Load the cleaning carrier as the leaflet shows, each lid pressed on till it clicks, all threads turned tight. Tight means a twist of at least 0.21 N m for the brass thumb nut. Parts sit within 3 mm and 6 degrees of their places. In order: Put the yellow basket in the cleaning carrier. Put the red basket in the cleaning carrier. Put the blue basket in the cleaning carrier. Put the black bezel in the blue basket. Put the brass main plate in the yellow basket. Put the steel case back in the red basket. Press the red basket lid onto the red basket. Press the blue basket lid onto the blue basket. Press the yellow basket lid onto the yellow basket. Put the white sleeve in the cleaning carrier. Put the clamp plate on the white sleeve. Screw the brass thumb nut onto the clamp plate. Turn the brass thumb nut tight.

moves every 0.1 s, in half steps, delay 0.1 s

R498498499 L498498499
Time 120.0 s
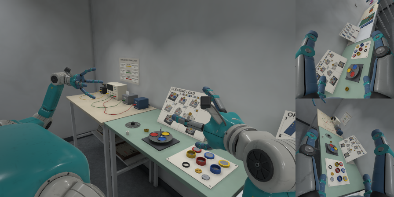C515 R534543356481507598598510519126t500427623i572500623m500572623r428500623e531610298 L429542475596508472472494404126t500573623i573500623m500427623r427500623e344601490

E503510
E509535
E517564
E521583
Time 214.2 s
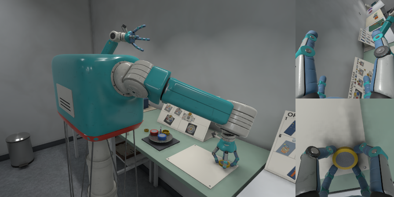C515 R593633437500600499592500462050t500469623i532500623m500532623r469500623e565550376 L491482546588508454454494411126t500573623i573500623m500427623r427500623e403537575

Rt500502499m500496499r504500499
Rt500508498i488500497m500486496r514500496
R497498501t500515494i479500492m500477491r522500491
R491488511t500517494i476500490m500475490r524500490
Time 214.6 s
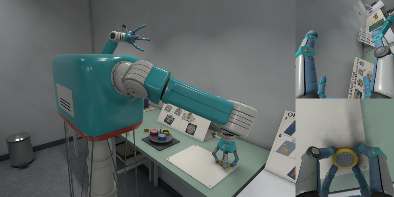C515 R593633437500600499592500462046t500470623i531500623m500530623r471500623e565550376 L491482546588508454454494411126t500573623i573500623m500427623r427500623e403537575

R483478523502500497500
R477474533507498488500m500477490
R471476538511496479500
R468478543517496473500
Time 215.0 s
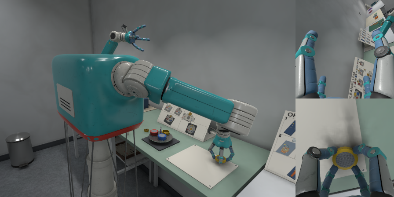C515 R589629443506600503593495463045t500471623i530500622m500530623r472500623e565549376 L491482546588508454454494411126t500573623i573500623m500427623r427500623e403537575

R462478549520496472500
R455478559522494473500
R450478568522492476500
R444478573521492482500
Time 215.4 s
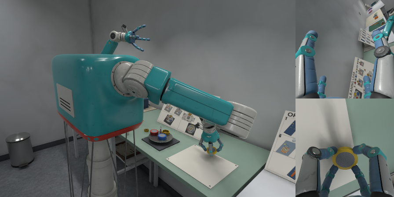C515 R581624455526595519592482465045t500471623i530500622m500529622r472500623e565551376 L491482546588508454454494411126t500573623i573500623m500427623r427500623e403537575

R442478577517492492500
R443478580511490498500
R440478580508490503500
R439480577506490506500
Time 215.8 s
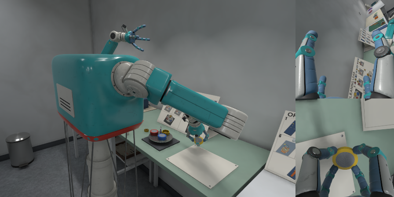C515 R566620476529590532593481470045t500471623i530500622m500529622r472500623e563558388 L491482546588508454454494411126t500573623i573500623m500427623r427500623e403537575

R436482575506490506500
R434482574500490507500
R432482573495490511500
R433484569485490516500
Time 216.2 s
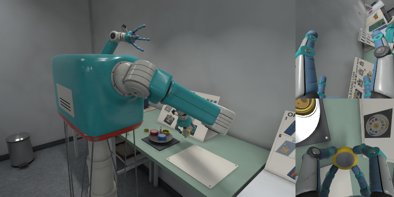C515 R554617491522591534596486476045t500471623i530500622m500529622r472500623e562560400 L491482546589508454454494411126t500573623i573500623m500427623r427500623e403537575

R434488560477490518500
R437490550472492518500e468494596
R440494538469494516500
R445496524470494514500
